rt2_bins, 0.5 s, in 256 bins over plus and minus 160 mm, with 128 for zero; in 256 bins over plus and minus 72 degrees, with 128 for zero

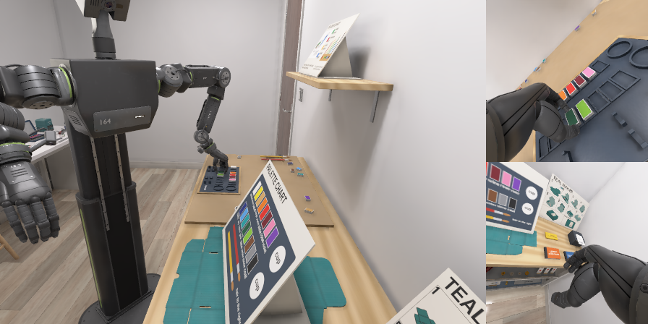R 462 -340 278, 0 0 -100, 100 2 0, 47, tips 13 9 104, 18 69 105, 3 69 105, -11 69 102, -23 71 92. L 113 464 33, 1 0 -100, -78 -63 -1, 15, tips 13 -19 104, 13 -56 105, 6 -37 53, -9 -36 47, -18 -35 43. Base. Camera 985 -431 563, -59 72 -36, 77 64 3

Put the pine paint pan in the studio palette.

0 128 128 128 128 128 128 108 128 128 128 128 128 128 128 128 128 128 128 128 128 128 128 126 127 128 128 128 128 196 127 141 130 126 117 130 128 128 128 128 128 128 128 128 128 128 128 128
